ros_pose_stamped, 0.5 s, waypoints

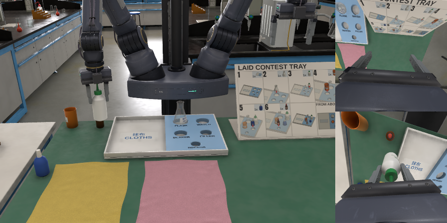R 343 -320 959, 0 0 -100, -33 94 0, 53. L 437 360 1188, 0 0 -100, 0 100 0, 110. Base. Camera 1477 -69 1404, -91 1 -41, 2 100 -2
right_pose: {position: {x: 0.3428, y: -0.3197, z: 0.9593}, orientation: {x: 0.169, y: -0.986, z: 0.000, w: 0.001}}
right_gripper: {position: 0.0529}
left_pose: {position: {x: 0.4373, y: 0.3598, z: 1.1877}, orientation: {x: 0.000, y: -1.000, z: 0.000, w: 0.001}}
left_gripper: {position: 0.1100}
base: {forward: 0.0000, left: 0.0000, turn_left: 0.000}

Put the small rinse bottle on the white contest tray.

right_pose: {position: {x: 0.3251, y: -0.1990, z: 0.9882}, orientation: {x: 0.222, y: -0.975, z: 0.001, w: -0.001}}
right_gripper: {position: 0.0502}
left_pose: {position: {x: 0.4373, y: 0.3599, z: 1.1876}, orientation: {x: 0.000, y: -1.000, z: 0.000, w: 0.001}}
